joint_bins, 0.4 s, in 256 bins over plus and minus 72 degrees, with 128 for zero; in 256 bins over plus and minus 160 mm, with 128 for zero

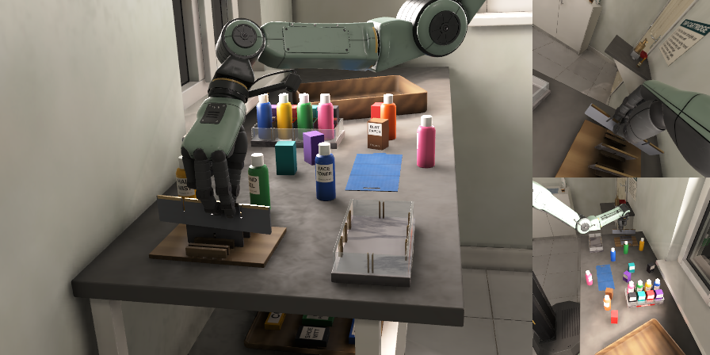R joints -24 35 62 30 -73 -54, 645 376 99, 0 1 -100, 25 97 1, 0, tips 20 47 149, 31 65 150, 8 65 150, -13 49 71. Torso joints 775. Base. Camera 393 1310 482, 18 -92 -34, -98 -17 -6

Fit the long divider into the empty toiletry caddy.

121 108 166 109 127 169 0 128 128 128 128 128 128 128 128 128 128 128 127 128 128 128 128
